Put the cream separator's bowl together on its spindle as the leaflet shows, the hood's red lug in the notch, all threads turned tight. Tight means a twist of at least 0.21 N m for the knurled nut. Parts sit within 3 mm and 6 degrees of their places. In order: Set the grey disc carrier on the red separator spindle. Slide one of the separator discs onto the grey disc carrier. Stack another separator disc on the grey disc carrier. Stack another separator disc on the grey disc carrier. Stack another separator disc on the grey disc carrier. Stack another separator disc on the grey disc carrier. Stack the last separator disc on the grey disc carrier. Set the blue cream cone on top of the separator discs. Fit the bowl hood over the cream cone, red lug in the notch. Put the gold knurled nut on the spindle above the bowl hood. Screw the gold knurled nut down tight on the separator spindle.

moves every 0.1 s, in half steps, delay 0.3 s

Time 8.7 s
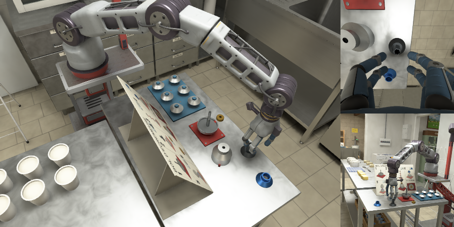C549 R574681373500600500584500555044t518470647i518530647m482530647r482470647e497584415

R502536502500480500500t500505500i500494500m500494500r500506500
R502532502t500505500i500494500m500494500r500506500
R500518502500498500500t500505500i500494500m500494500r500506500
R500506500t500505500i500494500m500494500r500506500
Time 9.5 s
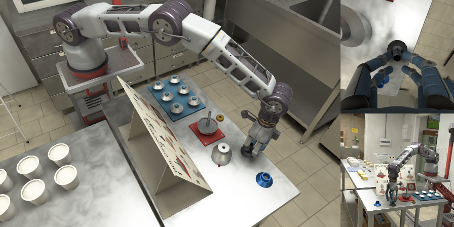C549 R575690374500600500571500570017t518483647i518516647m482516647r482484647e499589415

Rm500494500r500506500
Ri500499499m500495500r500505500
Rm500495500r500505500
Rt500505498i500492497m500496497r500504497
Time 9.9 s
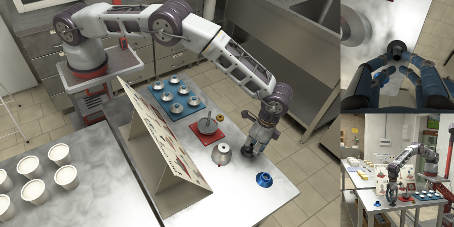C549 R575690374500600500571500570017t518483647i518517648m482510647r482490647e499589415

Rt500510496i500485494m500489494r500511494
Rt500515494i500479491m500483490r500517490
R500500500t500515494i500479491m500483491r500517491
hold
R500496500
R500480500
R496456503
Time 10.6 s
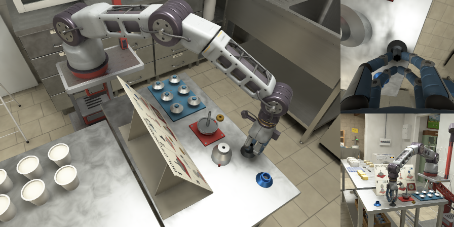C549 R575690374500600500571500570014t518485646i518515646m482505645r482495645e499589415

R483422512500496500500
R469398522500494500500
R447392537500488500500
R428408550500484502500
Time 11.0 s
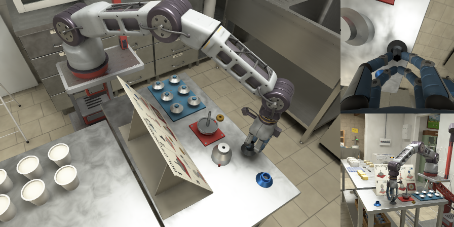C549 R574684374500600500571500570014t518485646i518515646m482505645r482495645e498586415

R412428562500480502500
R402444568500480502500
R398456570500478500500
R402466568502480500500
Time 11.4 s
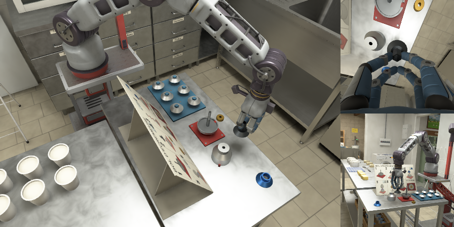C549 R560663384500600499563500578014t518485646i518515646m482505645r482495645e486556423

R422484553502484502500
R448498535500490502500
R476506517500494502500
R491502505
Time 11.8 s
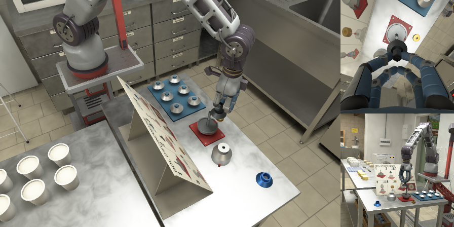C549 R541655397501600500552500586014t518485646i518515646m482505645r482495645e472538432

hold
hold
hold
hold
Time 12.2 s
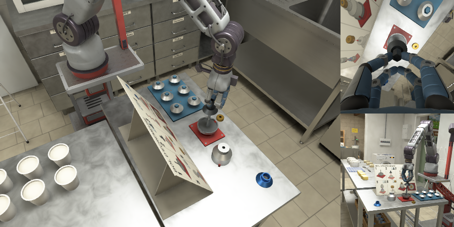C549 R538656399500600500549500587014t518485646i518515646m482505645r482495645e470536433

hold
R502512500
R502528500
R500546500498498500500
R500554500
R500552502
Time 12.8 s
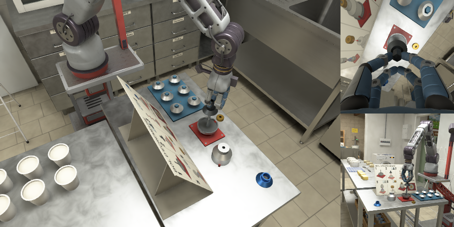C549 R538658399500600500549500587014t518485646i518515646m482505645r482495645e471536433

R500544500
R500544500
R500550500
R500550500
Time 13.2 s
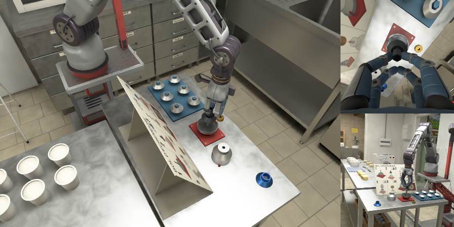C549 R538669399500600499549501587014t518485646i518515646m482505645r482495645e476542431

R500542500
R500526500
hold
hold
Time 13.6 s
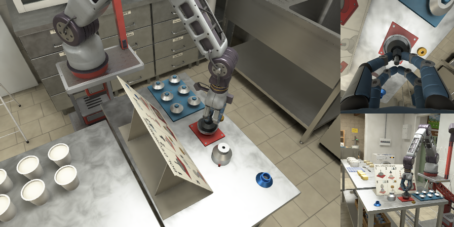C549 R538679399500600499549501587014t518485646i518515646m482505645r482495645e480547428

hold
R498502500t500511496i500483494m500487494r500513494
Rt500493503i500501502m500506503r500494503
Rt500470507i500527506m500533508r500466508
Rt500447501i500545504m500552504r500440503
Ri500546500m500553500r500450501
Rt500473495i500535494m500538495r500462494
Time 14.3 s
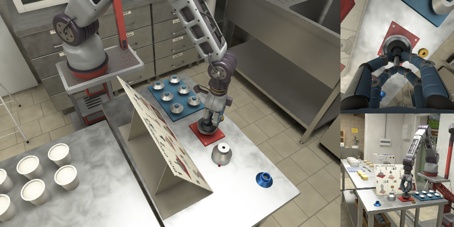C549 R538680399500600499549501587019t518482648i518516648m482508647r482492647e480547428

Rt500488496i500521494m500523494r500481494
Rm500512496r500489496
Rt500495498
R500496502
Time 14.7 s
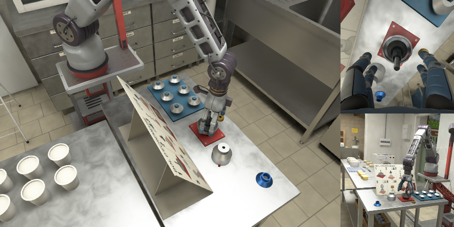C549 R538680399500600499549501587115t518432649i518563650m482562650r482437650e480547428

R499482504t500499500e495486509
R497464506t500501501e492474515
R497450506e489468520
R500456500e490474515
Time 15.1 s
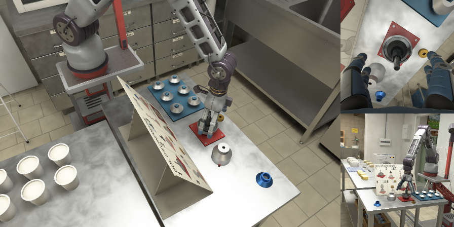C549 R538680399500600499549501587126t518425646i518574646m482574647r482426647e480547428

R501464494e491482511
R503480492
R503494494
hold
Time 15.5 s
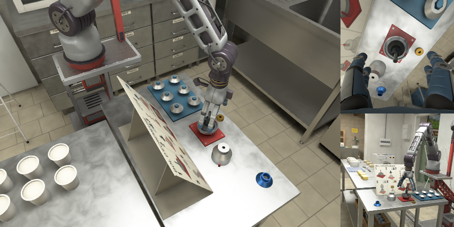C549 R537670401500600499549501587126t518426647i518574646m482574647r482426647e478540432

hold
hold
R496504513500512500500t500501500i500499500m500499500r500501500
R490508528500526500500t500505500i500495500m500496500r500504500
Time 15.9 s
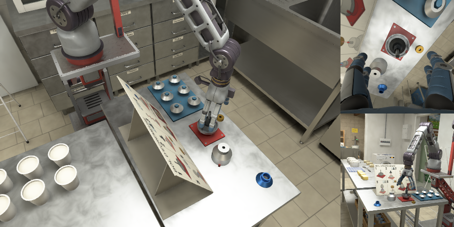C549 R538669399500600499549501587126t518426647i518574646m482574647r482426647e478540432

R481514551500546500500t500508500i500492500m500492500r500507500
R475520568502562500500t500510500i500490500m500490500r500509500
R471524581502572500500t500510500i500490500m500490500r500510500
R469524581502576500500t500508500i500490500m500490500r500511500
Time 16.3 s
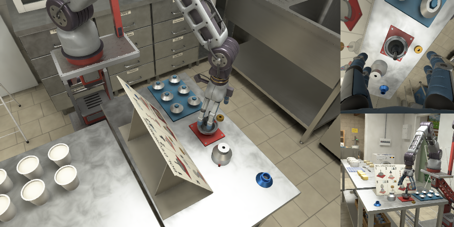C549 R537669402500600499556501583126t518427647i518572647m482572647r482428647e478540433

R467524583502578500500t500506500i500489500m500490500r500511500
R469526583502576500500t500505500i500489500m500489500r500511500
R471528583502576500500t500506499i500489500m500489500r500511500
R472528576502572500500t500507499i500490498m500489498r500510498
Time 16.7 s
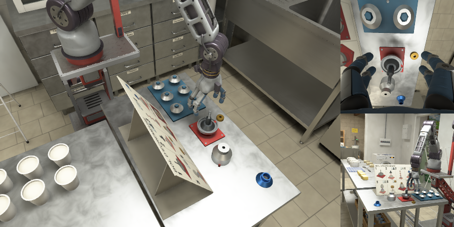C549 R530674419500600499591500542101t518441647i518558647m482558647r482442647e478536442

R476528560502556500500t500507500i500495500m500496500r500504500
R485524538500536500500t500508500i500497498m500496498r500504498
R492516519500518500500t500501500i500497499m500496499r500504499
Rt500502500i500490498m500489498r500511498
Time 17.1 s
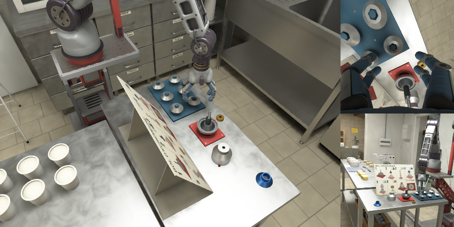C549 R524680435500600500600500492079t518449646i518544646m482545646r482455646e480535449

Rt500499500i500500499m500500499r500500499
Rt500504499i500502500m500503500
Rt500504500i500499500m500499500r500501500
Rt500509500i500489499m500489499r500511499
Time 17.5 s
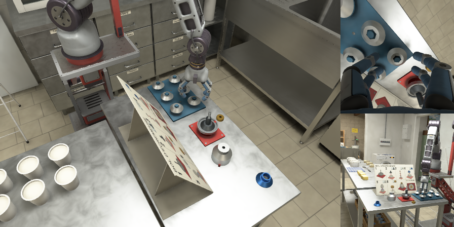C549 R523683439500600500598500480069t518453647i518538644m482538644r482462645e481536450

Rt500501499i500501500m500501500r500499500
Rt500499498i500505500m500506500r500495500
Ri500508501r500492501
Rm500504500
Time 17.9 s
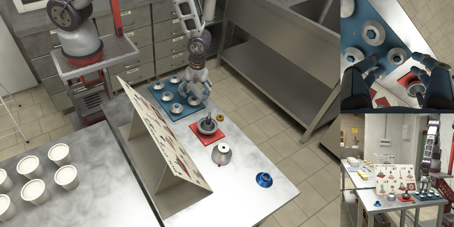C549 R523683438500600500598500481059t518460647i518535644m482535644r482465644e481536450

hold
hold
R500514500t500504495i500497495m500496495r500503495
R498528498t500505493i500495493m500495493r500505493
R498544498t500505493i500495493m500495493r500504493
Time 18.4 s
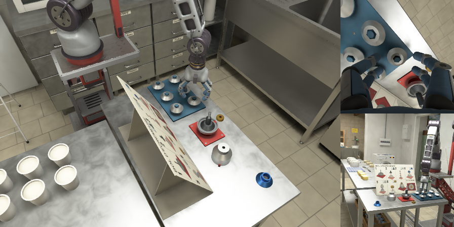C549 R523683438500600500598500481069t518457645i518542645m482542644r482458645e481536450

R500546498t500503495i500496493m500496493r500504493
R500542500t500502497i500496493m500496493r500504493
R500532500i500496494m500496494r500505494
R498518500t500502498i500495497m500495497r500505497
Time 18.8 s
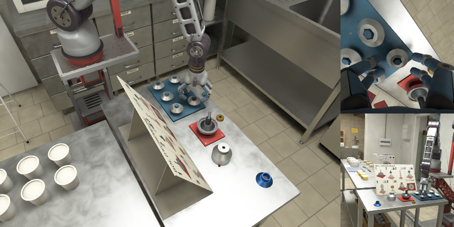C549 R522689438500600500598500481057t518463637i518537638m482536637r482463638e485541449

Rt500503496i500495498m500495499r500505498
Rt500504496m500495500
Rt500504498i500495500m500495500r500505500
Rt500504499i500499500m500500499r500501500
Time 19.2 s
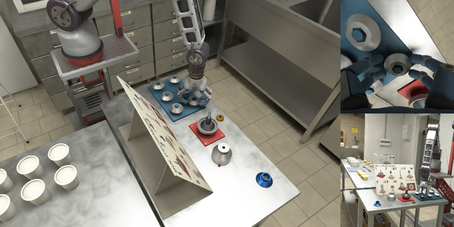C549 R522695438500600500598500481049t518466634i518531631m482531631r482469631e487544448

Ri500501500m500501500
R500500500t500500501i500497498m500496498r500504498
R500488500t500501500i500492497m500491498r500507497
R500476500t500503499i500489497m500489497r500509497
R500466500t500502499i500495499m500495499r500505499
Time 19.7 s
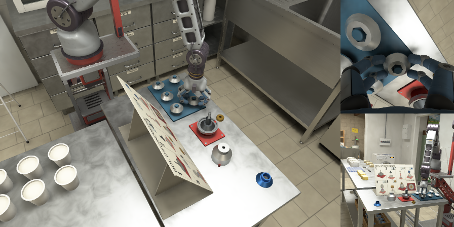C549 R522694438500600500598500481043t518470631i518529631m482529631r482471631e487544448

R504460497
R520452485500502502500r500506498
R542446466500506502500
R561444445502510500500
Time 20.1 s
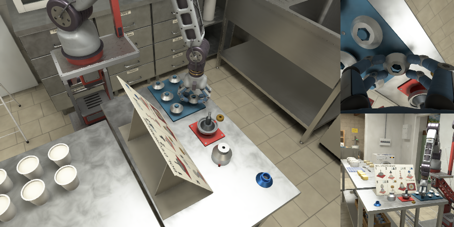C549 R522689438500600500598500481041t518470631i518526630m482526630r482472631e484540449

R565444429502512500500
R549448411500512500500
R523452398498510500500
R499458391500510500500
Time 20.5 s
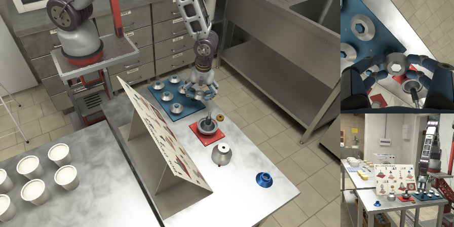C549 R529680432500600500597501477041t518470631i518526630m482526630r482472631e482537447

R486466397500510500500
R483486422500508500500
R489502451
R497508476
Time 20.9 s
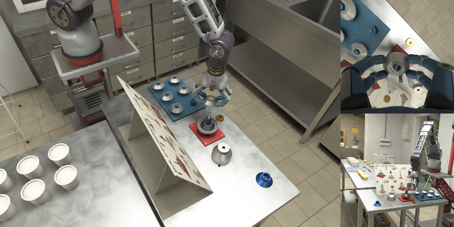C549 R535669410499600501595501469041t518470631i518527630m482526630r482472631e477537436

R499504492498500500500
hold
hold
hold
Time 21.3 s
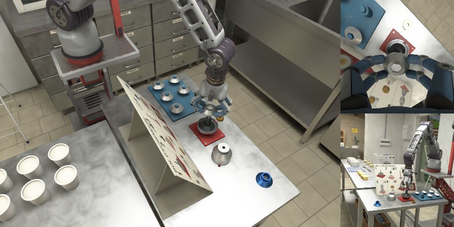C549 R534669401500600501594501466041t518470631i518527630m482526630r482472631e476539432

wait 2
R502518502500500502500
R504538503
R504558503
R502560502500500500500
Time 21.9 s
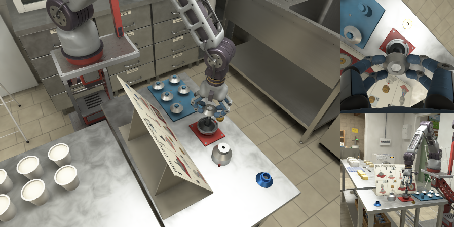C549 R534669401499600500594501466041t518470631i518527630m482526630r482472631e477539432

R500556502
R500544500
R500538500
R500536500
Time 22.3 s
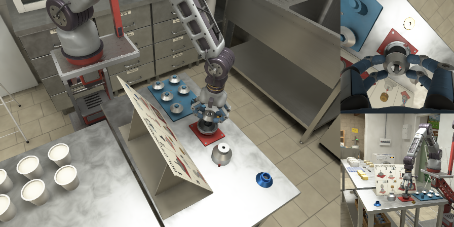C549 R534679401498600501594502466041t518470631i518527630m482526630r482472631e480545430

R500522500
R500508500
R500500500
hold
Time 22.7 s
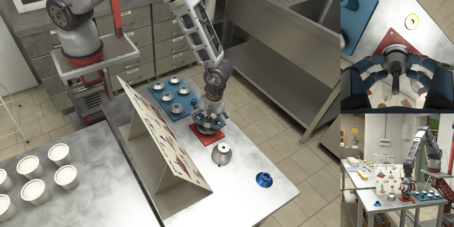C549 R534688401498600501594502466041t518470631i518527630m482526630r482472631e484551428

Ri500497499m500498500r500505498
Rt500501500i500499500m500499500r500502500
Rt500499500i500501500m500501500r500499500
hold
Rt500498500i500501500m500501500r500499500
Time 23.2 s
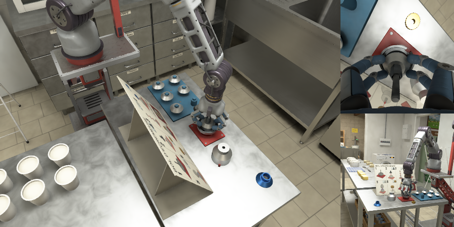C549 R534689401498600501594502466041t518470631i518527630m482526631r482472631e484551428

Ri500501500m500501500r500498500
Rt500496501i500504500m500503500r500496501
Rt500494505i500509505m500508505r500493505
Rt500497504i500508506m500508506r500495505
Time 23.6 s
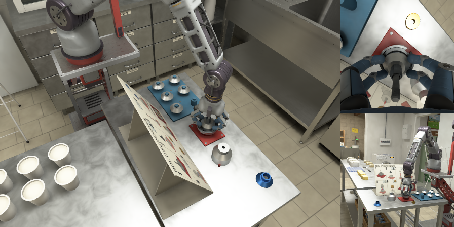C549 R534689401498600501594502466044t518468631i518528631m482527631r482470631e484551428

Ri500505504m500506504
Ri500501501
R500498502500498500500t500501500
R497490510500490500500t500496505i500503505m500504505r500497505
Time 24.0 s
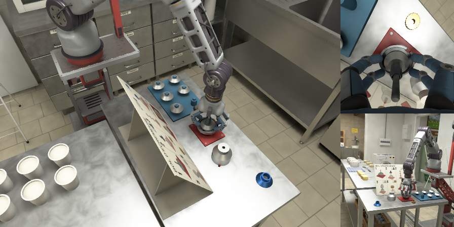C549 R534688401498600501594502466057t518464635i518537636m482535636r482464636e484551428

R493480523500478500500t500494509i500506509m500507509r500494509
R488478546500458500500
R481480567502440500500r500497504
R468484575502428498500
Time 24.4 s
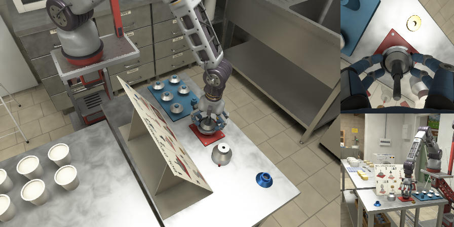C549 R534687403498600501596502470061t518462639i518539639m482538639r482462639e484550429

R455486569500424498500
R435490557500424500500
R418490547500424500500t500499500
R404492535500426500500
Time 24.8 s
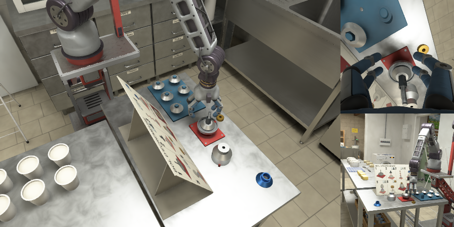C549 R527683417499600500598500520068t518459645i518543645m482543645r482457645e481541438

R401494527500432500500
R422504519500448500500
R451510513500468500500
R479510507500484500500
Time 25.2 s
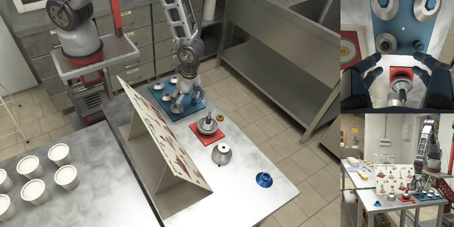C549 R509681425500600500575500566069t519458645i518543645m482543645r482457645e474532441

hold
hold
hold
R500500500
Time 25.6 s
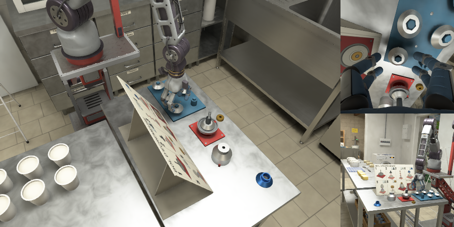C549 R502683427501600500564500577069t519458645i518543645m482543645r482457645e473531440

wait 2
R502514500t500503495i500496495m500496495r500504495
R502530500500500502500t500505493i500495493m500495493r500505493
R502544502t500505493i500495493m500495493r500505493
R502546502t500503495i500496493m500496493r500504493
R500542502t500502496i500496493m500496493r500504493
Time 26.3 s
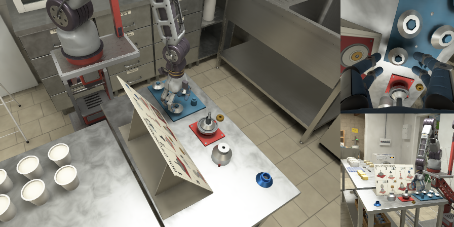C549 R502683427500600500565500576067t518459644i518541644m482542644r482459644e473532440

R500532500i500496494m500496494r500504494
R500518500t500502498i500495497m500495497r500505497
Rt500503497i500495499m500495499r500505499
Rt500504496
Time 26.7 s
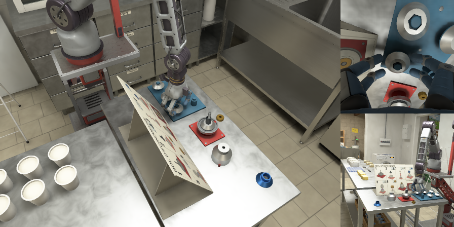C549 R503693427499600500564500576053t518465635i518533633m482534633r482466633e480540437

Rt500504497m500495499r500501499
Rt500504499i500500499m500500499
Rt500499501i500499499m500499499r500502499
R500498500t500500501i500495498m500495498r500506498
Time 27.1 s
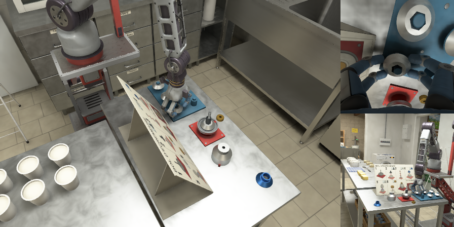C549 R503695427499600500564500576046t518468632i518529631m482529631r482470631e480541437

R500488500t500503499i500491497m500491497r500509497
R500474500t500505499i500490497m500490497r500509497
R502460500t500502500i500495499m500496499r500505499
R505448495
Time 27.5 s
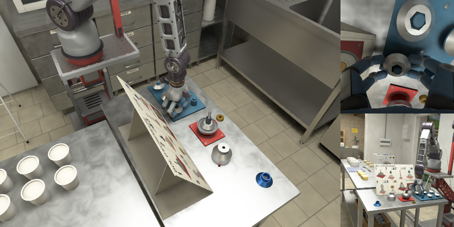C549 R503694427499600500565500576044t518469632i518528630m482528630r482472630e480540437

R527430478500494500500
R551418457500488500500
R576424435500482500500
R591440423500480502500
